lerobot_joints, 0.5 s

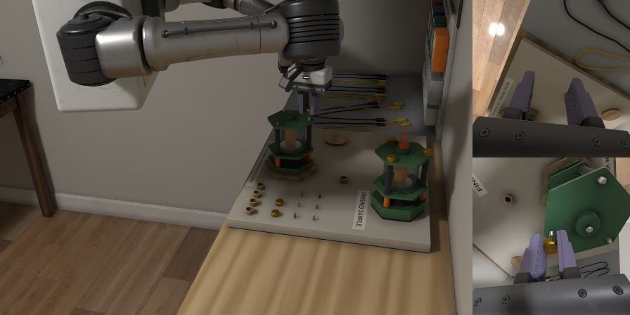R joints 94 4 -109 96 92 -71 -153, 443 75 203, 0 0 -100, -90 44 0, 17. L joints 65 69 -84 116 75 -79 -34, 424 352 153, 0 0 -100, 99 12 0, 42. Torso joints 534. Base. Camera 339 -1117 728, -6 87 -48, 100 4 -6
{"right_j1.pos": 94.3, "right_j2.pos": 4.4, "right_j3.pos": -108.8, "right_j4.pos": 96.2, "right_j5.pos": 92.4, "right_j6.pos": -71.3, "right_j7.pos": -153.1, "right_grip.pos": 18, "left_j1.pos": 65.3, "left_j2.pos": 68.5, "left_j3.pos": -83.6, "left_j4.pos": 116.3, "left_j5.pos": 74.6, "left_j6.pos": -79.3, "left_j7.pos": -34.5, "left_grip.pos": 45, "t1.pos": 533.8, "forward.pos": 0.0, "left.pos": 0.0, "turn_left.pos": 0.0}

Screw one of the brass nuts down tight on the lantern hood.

{"right_j1.pos": 92.6, "right_j2.pos": 4.0, "right_j3.pos": -109.8, "right_j4.pos": 95.5, "right_j5.pos": 90.8, "right_j6.pos": -70.4, "right_j7.pos": -153.0, "right_grip.pos": 12, "left_j1.pos": 65.3, "left_j2.pos": 68.5, "left_j3.pos": -83.6, "left_j4.pos": 116.4, "left_j5.pos": 74.6, "left_j6.pos": -79.3, "left_j7.pos": -34.5, "left_grip.pos": 45, "t1.pos": 533.7, "forward.pos": 0.0, "left.pos": -0.1, "turn_left.pos": 0.0}
